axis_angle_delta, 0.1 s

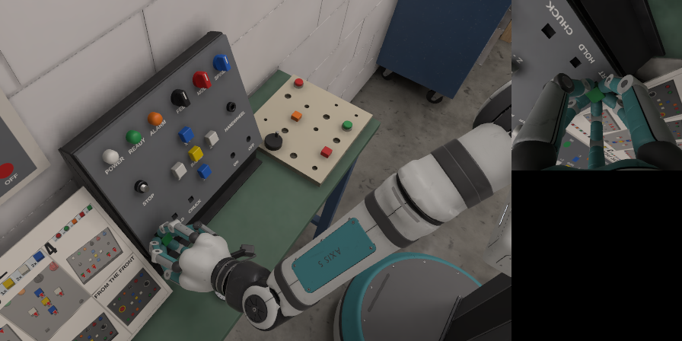R 641 484 117, 92 -2 -38, 2 100 0, 18, tips 0 -19 147, 16 -6 146, 10 13 146, -10 13 146, -16 -5 146. Base. Camera 341 665 831, 30 -47 -83, -82 -58 4

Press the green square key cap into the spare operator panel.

position: 0.5 0.0 -0.2; gripper: 0.3; thumb: 0.0 1.8 -1.1; index: -2.0 0.3 -1.2; middle: -0.3 -1.5 -0.8; ring: 0.3 -1.6 -0.8; little: 1.9 0.3 -1.1
base: 0.0 0.0 0.0
